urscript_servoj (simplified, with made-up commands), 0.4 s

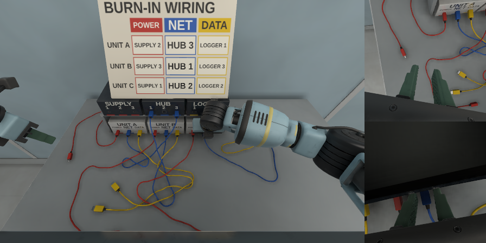R joints 87 25 -84 93 46 -78 70, 567 -94 31, 41 0 -91, 0 -100 0, 28. L joints 84 85 -57 127 86 -80 21, 414 383 203, 30 -11 -95, -35 -94 0, 25. Torso joints 454. Base. Head 0 48. Camera 164 0 547, 67 0 -74, 0 -100 0
right: servoj([1.5233, 0.4358, -1.4647, 1.6182, 0.8004, -1.3605, 1.2281])
right: rq_move(190)
left: servoj([1.4691, 1.4874, -0.9862, 2.2085, 1.4980, -1.3913, 0.3629])
left: rq_move(197)
set_torso([0.454])
set_base([0.000, 0.000, 0.0000])
set_head([0.0006, 0.8372])

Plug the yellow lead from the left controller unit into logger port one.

right: servoj([1.5245, 0.4452, -1.4630, 1.6411, 0.7976, -1.3699, 1.2370])
left: servoj([1.4694, 1.4843, -0.9848, 2.2209, 1.4871, -1.3979, 0.4041])
left: rq_move(185)
set_base([0.000, 0.000, 0.0001])
